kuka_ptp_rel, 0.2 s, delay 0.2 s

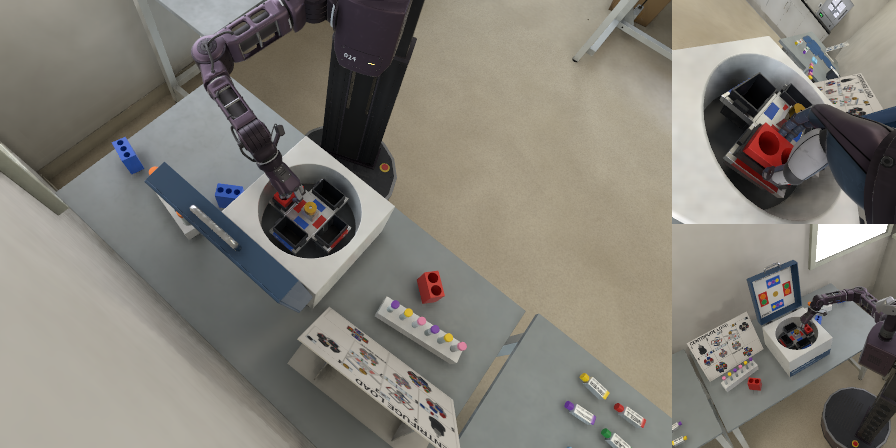R joints 76 41 -79 95 91 -57 -20, 521 -62 921, 0 0 -100, 36 93 0, 42, tips 13 9 105, 20 64 105, 6 64 106, -9 36 47, -19 35 43. Torso joints 640. Base. Camera 997 127 1932, -39 -4 -92, -31 95 10

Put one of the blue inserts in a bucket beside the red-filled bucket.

PTP_REL {A1 1.48, A2 1.24, A3 0.78, A4 1.26, A5 0.34, A6 -1.32, A7 2.13}
GRIP(65.4)
SET_thumb({thumb_x 0.0, thumb_y 2.9, thumb_z 0.1})
SET_middle({middle_x 0.1, middle_y -0.9, middle_z -0.8})
SET_ring({ring_x 1.1, ring_y -0.7, ring_z 0.6})
SET_little({little_x 0.1, little_y 1.2, little_z 3.1})
